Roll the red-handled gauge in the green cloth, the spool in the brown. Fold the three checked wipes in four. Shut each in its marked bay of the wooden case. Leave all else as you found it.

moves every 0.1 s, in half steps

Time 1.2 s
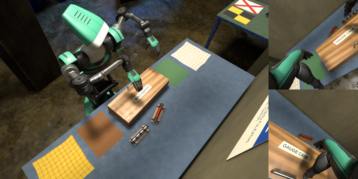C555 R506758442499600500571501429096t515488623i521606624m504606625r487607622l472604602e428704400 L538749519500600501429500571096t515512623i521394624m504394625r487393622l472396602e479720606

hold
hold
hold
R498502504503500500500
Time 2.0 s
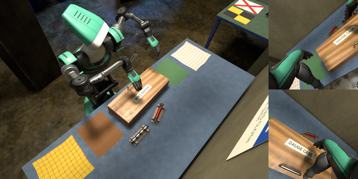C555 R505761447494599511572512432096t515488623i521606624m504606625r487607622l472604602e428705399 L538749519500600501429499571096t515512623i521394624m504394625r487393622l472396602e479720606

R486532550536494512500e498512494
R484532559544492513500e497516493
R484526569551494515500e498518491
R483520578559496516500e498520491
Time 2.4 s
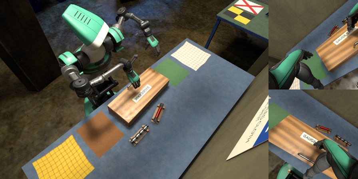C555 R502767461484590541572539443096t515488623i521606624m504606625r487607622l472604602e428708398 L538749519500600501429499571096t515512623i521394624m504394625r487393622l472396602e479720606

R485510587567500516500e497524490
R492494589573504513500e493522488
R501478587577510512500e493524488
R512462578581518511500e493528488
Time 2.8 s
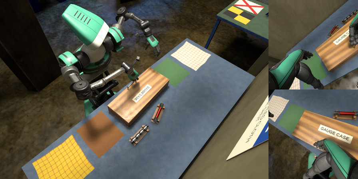C555 R500764480479556581565569469096t515488623i521606624m504606625r487607622l472604602e427712396 L538749519500600501429499571096t515512623i521394624m504394625r487393622l472396602e479720606

R524448565584526509500e493532488
R544436544584536509500e489530486
R562430519586546511500e490532488
R586426489589562518500e490538488
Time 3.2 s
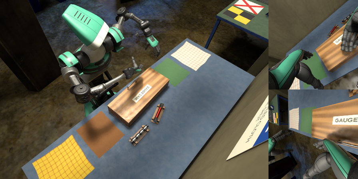C555 R509751489498507600557582495096t515488623i521606624m504606625r487607622l472604602e426718394 L538749519500600501429499571096t515512623i521394624m504394625r487393622l472396602e479720606

R607420454600580532500e491546489
R620420416614592549500e488554489
R617436377627594562500
R600466347635592566500
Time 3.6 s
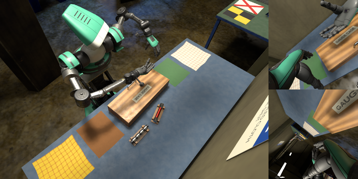C555 R537733468568447551535584541096t515488623i521606624m504606625r487607622l472604602e424728392 L538749519500600501429499571096t515512623i521394624m504394625r487393622l472396602e479720606

R577500322640590565500e481558492
R555516294643588556500e478548492
R530514267643590544500e471538490
R500518255642590532500e467530488
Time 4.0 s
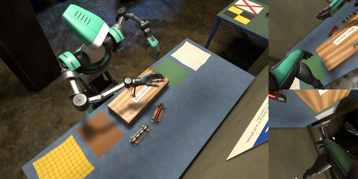C555 R548736422586477454552534579096t515488623i521606624m504606625r487607622l472604602e420738390 L538749519500600501429499571096t515512623i521394624m504394625r487393622l472396602e479720606

R468526263638590522500e464522488
R441542288634588513500e466520489
R424550320626586506500e467518491
R413556354618582503500e468516492
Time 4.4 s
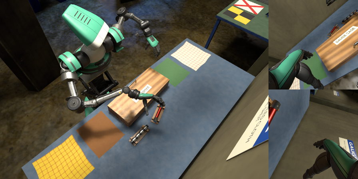C555 R534748379543547423590481539096t515488623i521606624m504606625r487607622l472604602e413742388 L538749519500600501429499571096t515512623i521394624m504394625r487393622l472396602e479720606

R409556384608580500500e471514493
R409550409597576499500e472510494
R412546432587570499500e475510494
R417536449575564501500e476506496
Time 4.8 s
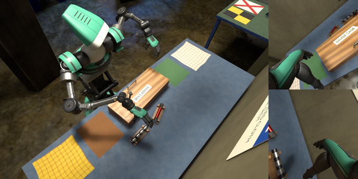C555 R515760364511589457594476474096t515488623i521606624m504606625r487607622l472604602e406745387 L538749519500600501429499571096t515512623i521394624m504394625r487393622l472396602e479720606

R425532465565556501500
R436522475554550500500
R446518484544542500500
R457512488535532502500
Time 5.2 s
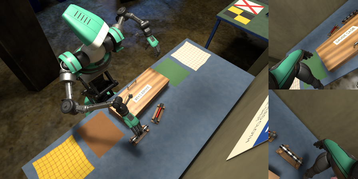C555 R502766360501599490579492439096t515488623i521606624m504606625r487607622l472604602e402746386 L538749519500600501429499571096t515512623i521394624m504394625r487393622l472396602e479720606

R469508494527524501500
R480504498517516502500
hold
R497500500
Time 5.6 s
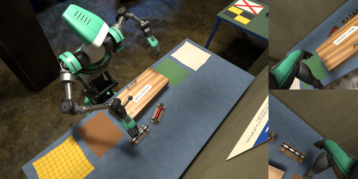C555 R499767360500600500573500432096t515488623i521606624m504606625r487607622l472604602e401747386 L538749519500600501429499571096t515512623i521394624m504394625r487393622l472396602e479720606

R500500500500500500500
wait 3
L503498497
L509498495
L518498491502500499500
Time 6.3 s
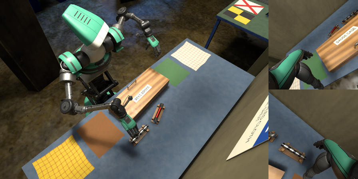C555 R498767360500600500573500432096t515488623i521606624m504606625r487607622l472604602e401747386 L539749518500600501429499571096t515512623i521394624m504394625r487393622l472396602e480720606

L524498486e538504493
L531496480502498499500e550508488
L538496474e559504481
L543498468502498496500e565504476
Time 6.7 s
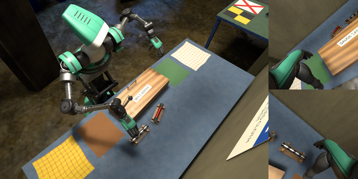C555 R499767360500600500573500432096t515488623i521606624m504606625r487607622l472604602e401747386 L546749514501600502429499570096t515512623i521394624m504394625r487393622l472396602e490721603

L547500459502498496500e571508471
L549500450500496497500e578510463
L552504440500496497500e583514453
L553506432500496497500
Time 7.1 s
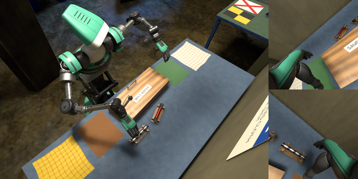C555 R499767360500600500573500432096t515488623i521606624m504606625r487607622l472604602e401747386 L557749503502600503427500568096t515512623i521394624m504394625r487393622l472396602e506723596

L552510424500494497500
R499498498 L547512415499492498500
L543516406499492498500
L536522399499492498500
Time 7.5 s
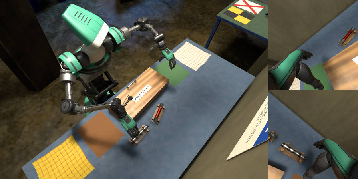C555 R498767360500600500573500432096t515488623i521606624m504606625r487607622l472604602e401747386 L567752485502600503424500564096t515512623i521394624m504394625r487393622l472396602e523727581

L529526392499492498500
L520530388497490500500
L512532385497490500500
L501536383497490500500
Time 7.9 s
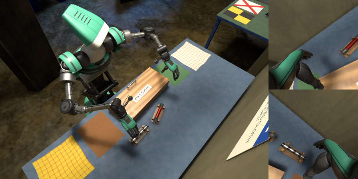C555 R499767360500600500573500432096t515488623i521606624m504606625r487607622l472604602e401747386 L571758462501600502419500559096t515512623i521394624m504394625r487393622l472396602e535734559

L489536385499490498500e525536387
L480538390500488500500e513540389
L473538393498488501500e503538392
L467536398497490500500e495534399
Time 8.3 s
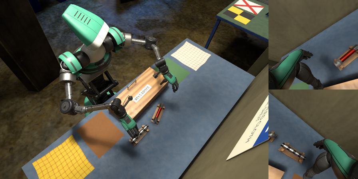C555 R499767360500600500573500432096t515488623i521606624m504606625r487607622l472604602e401747386 L567766440500600501415499553096t515512623i521394624m504394625r487393622l472396602e538741536

L460534406497492500500e489532406
L456532414500492500500e482528414
L457528424499492498500e480524424
L456524436499492498500e477522434
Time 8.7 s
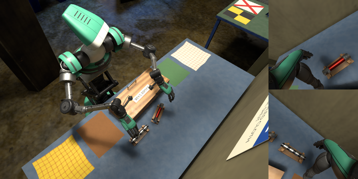C555 R498767360500600500573500432096t515488623i521606624m504606625r487607622l472604602e401747386 L559773422500600501412500548096t515512623i521394624m504394625r487393622l472396602e535747518

L459522446499494498500e478520444
L464516455500496500500e479514452
L470514465500496500500e483512463
L477510475
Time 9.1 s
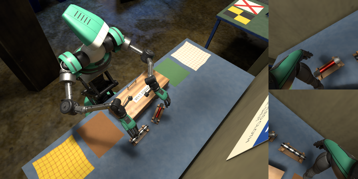C555 R498767360500600500573500432096t515488623i521606624m504606625r487607622l472604602e401747386 L552776414500600501410500545096t515512623i521394624m504394625r487393622l472396602e531750508

L485504484
L492502493
hold
hold
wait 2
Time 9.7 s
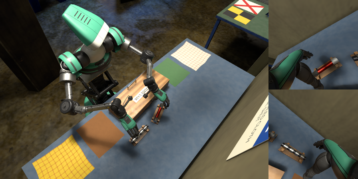C555 R498767360500600500573500432096t515488623i521606624m504606625r487607622l472604602e401747386 L551777412500600500410500545096t515512623i521394624m504394625r487393622l472396602e530751506

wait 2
L501500502t500497501i500503501m500503500r500503500l500502501
L502504499500498500500t500492501i500508501m500509500r500509500l500506503
L502510499t500488501i500511501m500512500r500512500l500508504
L503518497t500489500i500512500m500512500r500512500
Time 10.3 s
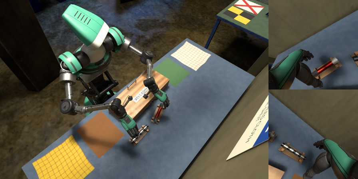C555 R498767360500600500573500432096t515488623i521606624m504606625r487607622l472604602e401747386 L551778412500600500410500544083t515502624i521404626m504404625r488403622l472402606e530751505

L505524496t500489500i500511500m500512500r500512500l500504502
L505530493t500492500i500506500m500507500r500506500l501506503
L507536492497500500500t500488500i500505500r500506500l501509503
L509538492t500498500i500501500m500502500r500502500
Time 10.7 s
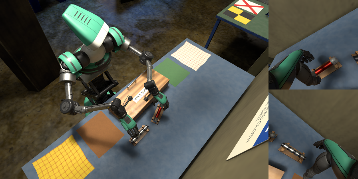C555 R498767360500600500573500432096t515488623i521606624m504606625r487607622l472604602e401747386 L552785411500600500410500544063t515490624i521413625m504412625r488413622l473410609e529753505

L508540494t500498500i500501500m500501500r500504500l500506501
L505540493t501484499i500509500m500507500r500503500
L503540495t500499500i500502500m500502500r500502500
L503540495t500494500i500504500m500503500r500501500
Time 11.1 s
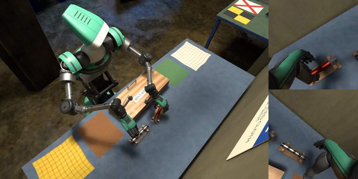C555 R498767360500600500573500432096t515488623i521606624m504606625r487607622l472604602e401747386 L554793409500600500410500544051t516483624i521418626m504417625r488416622l473415609e528756505

L503540497t499508500i500498500
L502540499
L500538500
L501536502
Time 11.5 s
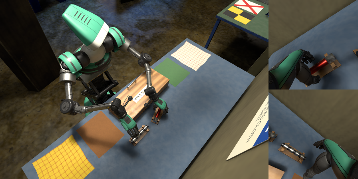C555 R498767360500600500573500432096t515488623i521606624m504606625r487607622l472604602e401747386 L554801409500600500410500544057t515489624i521417626m504417625r488416622l473415609e526759505

L500528500
L500522500
L500514500
L500508500
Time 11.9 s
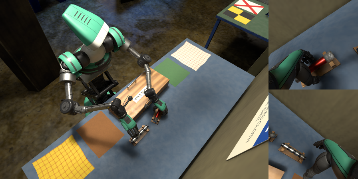C555 R498767360500600500573500432096t515488623i521606624m504606625r487607622l472604602e401747386 L554806409500600499410500544058t515490624i521417626m504417625r488416622l473415609e525761505

hold
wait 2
Lt500494500i500505500m500505500r500505500l500505500
hold
Lm500505500r500505500
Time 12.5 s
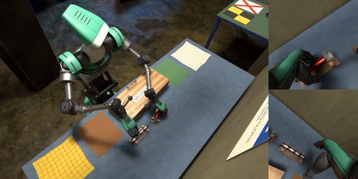C555 R498767360500600500573500432096t515488623i521606624m504606625r487607622l472604602e401747386 L554806409500600499410500544050t515486624i521420626m504420625r488419622l473419609e525762505

Lt500496500i500505500m500505500r500505500l500504500
Lt500496500i500505500m500505500r500505500l500504500
Li500505500m500505500r500505500l500504500
Lt500496500i500506500m500505500r500505500l500504500
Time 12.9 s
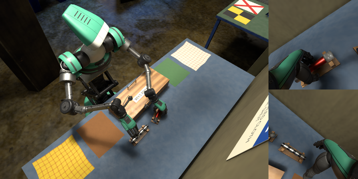C555 R498767360500600500573500432096t515488623i521606624m504606625r487607622l472604602e401747386 L554806409500600499410500544040t515481624i521426626m504426625r488425622l473423609e525762505

Lt500496500i500506500m500505500r500505500l500504500
Lt500496500i500506500m500505500r500505500l500504500
Lt500496500i500506500m500505500r500505500l500504500
Lt500496500i500506500m500505500r500505500l500505500
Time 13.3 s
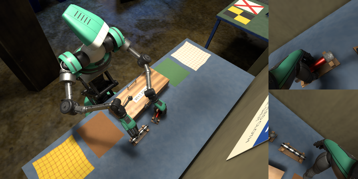C555 R498767360500600500573500432096t515488623i521606624m504606625r487607622l472604602e401747386 L554806409500600499410500544029t515477624i521433626m504432625r488431622l472428609e525761505

Lt500496500i500506500m500505500r500505500l500505500
Lt500496500i500506500m500505500r500505500l500505500
Lt500496500i500506500m500505500r500505500l500505500
Lt500495500i500506500m500505500r500505500l500505500
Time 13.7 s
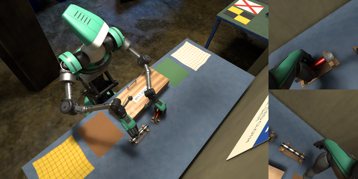C555 R498767360500600500573500432096t515488623i521606624m504606625r487607622l472604602e401747386 L554806409500600499410500544018t515473624i521440626m504438625r488437622l472434609e525761505

Lt500495500i500506500m500505500r500505500l500505500
Lt500495500i500507500m500505500r500505500l500506500
Lt500500499i500502499m500505500r500505500l501500500
Lm500506500r500505500
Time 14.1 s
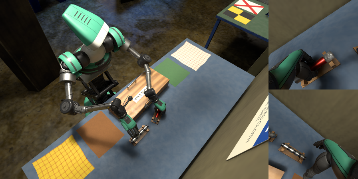C555 R498767360500600500573500432096t515488623i521606624m504606625r487607622l472604602e401747386 L554806409500600499410500544012t515471625i521444627m504444626r488443622l472438610e525761505

Lt500496499i500504498m500501499r500506500l500502499
Lt501481495i499513496m500503497r500503499l500502499
Lt503467488i498520493m500506496r500505498
Lt505459480i498525489m501509495r501507497l501502500
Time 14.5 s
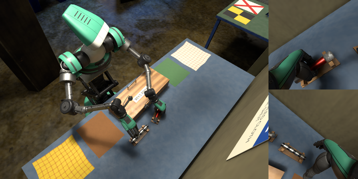C555 R499767360500600500573500432096t515488623i521606624m504606625r487607622l472604602e401747386 L554806409500600500410500544007t515469624i523446626m504447624r487446622l473438609e525762505

L500496500r501506497
Li493522489r501506497
Lt504462481i496524488r501506497l500503499
hold
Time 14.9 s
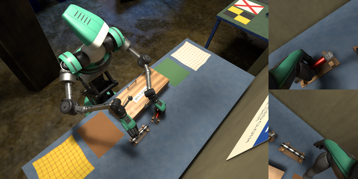C555 R498767360500600500573500432096t515488623i521606624m504606625r487607622l472604602e401747386 L554806409500600499410500544005t516467624i521446626m505448624r487447622l472438609e525762505

hold
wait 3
Li497525488m499506497l502503499
hold
hold
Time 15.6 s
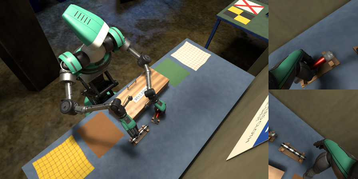C555 R498767360500600500573500432096t515488623i521606624m504606625r487607622l472604602e401747386 L554806409500600499410500544005t516467624i521446626m504449624r487447622l473438609e525762505

hold
Lt504463482r501506497l502501500
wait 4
L498496501
hold
hold
hold
R501500502t500505501i500495501m500494500r500494500l500496502 L500492500t503463482m501505498r501507497l500502499
R503502503t500511501i500489501m500489500r500489500l500492504 L500484500
